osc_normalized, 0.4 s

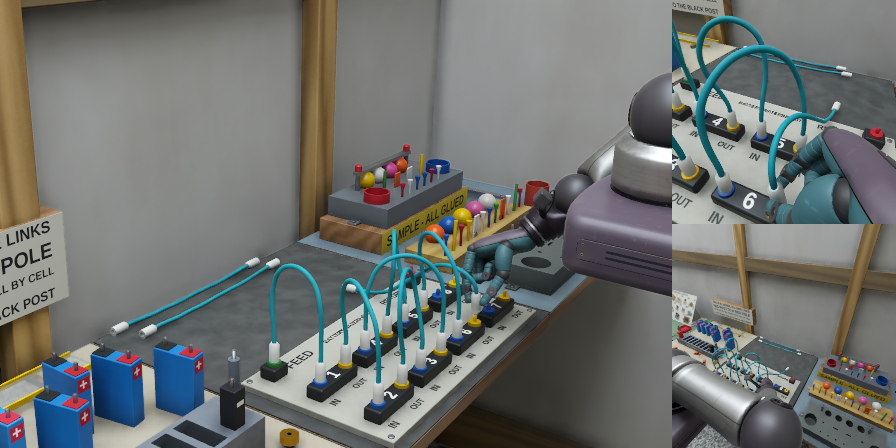R 345 -68 83, -3 53 -85, 100 7 0, 3, tips 16 35 124, 17 60 126, 7 45 63, -10 43 56, -22 42 50. Base. Camera -197 1218 714, 51 -79 -35, -83 -55 3

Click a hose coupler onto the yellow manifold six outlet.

[0.001, 0.003, 0.000, 0.000, 0.000, 0.000, 1.00, 0.000, 0.000, 0.000, 0.000, 0.000, 0.000, 0.000, 0.000, 0.000, 0.000, 0.000, 0.000, 0.000, 0.000, 0.000, 0.000, 0.000, 0.000]
